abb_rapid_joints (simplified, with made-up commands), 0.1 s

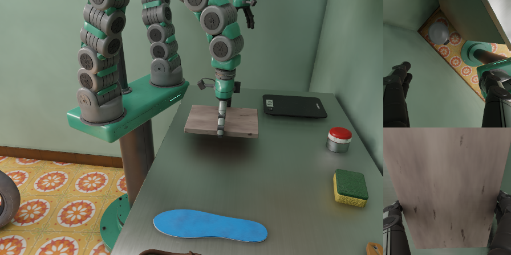R joints -3 7 -3 24 5 21 -111, 563 -166 962, -1 0 -100, -39 92 1, 126, tips 0 -85 139, 12 88 138, -12 88 138. L joints 12 -4 22 24 -43 33 62, 332 433 1119, 0 0 -100, -36 -93 0, 126, tips 0 75 145, 12 -74 147, -12 -74 147. Camera 932 -916 1421, -47 72 -50, 84 54 -1
T_ROB_R: MoveAbsJ [-2.8,7.2,-2.5,23.7,5.5,21.4,-110.7], v10, fine, tool0;
T_ROB_R: g_MoveTo 126.1;
T_ROB_R: Set_thumb [0.0,-85.0,139.2];
T_ROB_R: Set_index [11.5,87.6,137.8];
T_ROB_R: Set_middle [-11.5,87.9,137.7];
T_ROB_L: MoveAbsJ [11.9,-4.3,21.9,24.3,-42.8,32.5,61.8], v10, fine, tool0;
T_ROB_L: g_MoveTo 126.1;
T_ROB_L: Set_thumb [0.0,75.1,145.4];
T_ROB_L: Set_index [11.5,-74.1,146.5];
T_ROB_L: Set_middle [-11.5,-74.1,146.5];

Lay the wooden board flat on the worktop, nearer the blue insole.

T_ROB_R: MoveAbsJ [1.6,8.1,-1.4,22.4,2.5,22.0,-114.3], v400, fine, tool0;
T_ROB_R: Set_thumb [0.0,-55.8,149.4];
T_ROB_R: Set_index [11.5,65.9,147.1];
T_ROB_R: Set_middle [-11.5,64.7,147.7];
T_ROB_L: MoveAbsJ [11.9,-4.3,21.8,24.3,-42.8,32.5,61.8], v10, fine, tool0;
